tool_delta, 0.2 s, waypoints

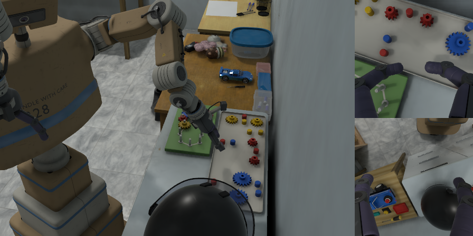R -326 499 545, 0 100 0, 56 0 83, 126, tips 0 -74 146, 0 74 147. L 136 778 907, 52 85 9, 16 1 -99, 31, tips 0 24 130, 0 -23 131. Base. Camera 856, 0 60 80, 100 0 0

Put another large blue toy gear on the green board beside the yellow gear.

R500500500 L512556529485501522501t500500500i500500500 B500500500
